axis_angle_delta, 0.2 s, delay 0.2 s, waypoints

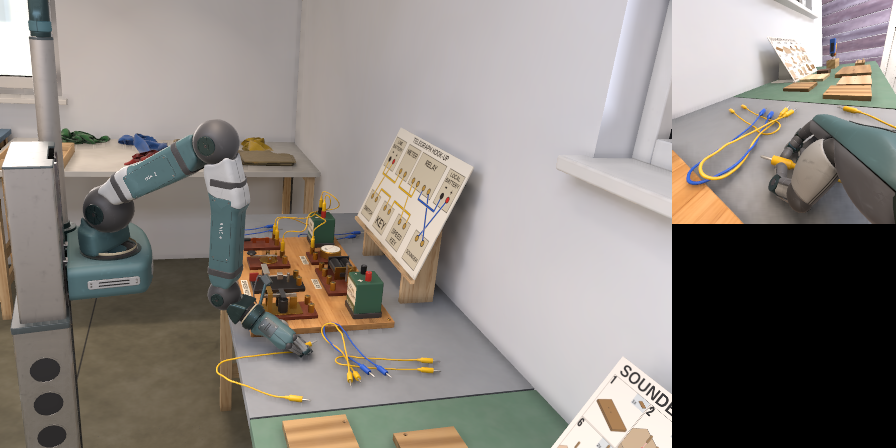R 471 -293 0, 76 6 -64, 9 -100 2, 0, tips 18 35 106, 19 56 108, 6 45 63. Base. Camera 0 -1443 755, 39 86 -33, 92 -39 7

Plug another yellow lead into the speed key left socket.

position: 0.0 0.0 3.8; rotation: -0.58 0.79 0.19 0.3; gripper: 0.0; thumb: 0.3 2.2 -1.5; index: 0.5 -2.1 -1.6; middle: 0.0 0.0 0.0
base: 0.0 0.0 0.0
